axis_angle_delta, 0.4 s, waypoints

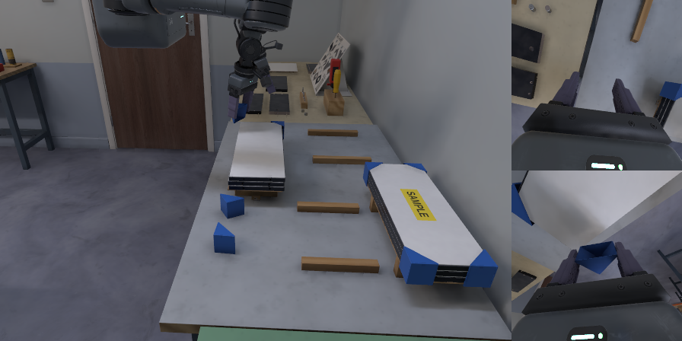R 273 -22 163, -16 12 -98, -48 -87 -2, 66. L 367 282 158, 38 4 -93, 11 -99 1, 62. Base. Camera 389 -1183 554, -5 88 -46, 100 6 0

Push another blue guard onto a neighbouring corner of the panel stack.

right position: -2.1 8.6 -0.7; rotation: 0.01 0.18 -0.98 13.5; gripper: 5.6
left position: 0.0 0.0 0.0; rotation: -0.91 0.38 0.18 0.1
base: 0.0 0.0 0.0
